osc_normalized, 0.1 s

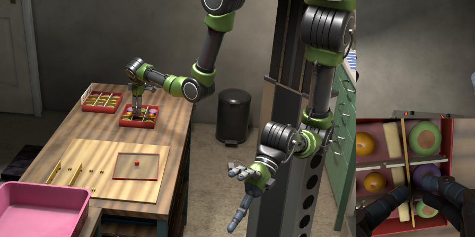R 151 -677 59, 7 8 -99, 65 76 10, 13, tips 0 -15 145, 12 14 147, -12 15 147. L 530 382 363, 94 34 0, 1 0 -100, 126, tips 0 75 145, 12 -74 147, -12 -74 147. Base. Camera 1175 1027 1023, -53 -72 -45, -81 58 3

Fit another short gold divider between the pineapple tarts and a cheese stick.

[0.128, 0.084, 0.024, -0.002, 0.000, 0.088, 0.79, 0.000, 0.000, 0.000, 0.000, 0.000, 0.000, 0.000, 0.000, 0.000, 0.000, 0.000, 0.000, 0.000, 0.000, 0.000, -1.00, 0.000, 0.000, 0.000, 0.000, 0.000, 0.000, 0.000, 0.000, 0.000, 0.000, 0.000, 0.000]
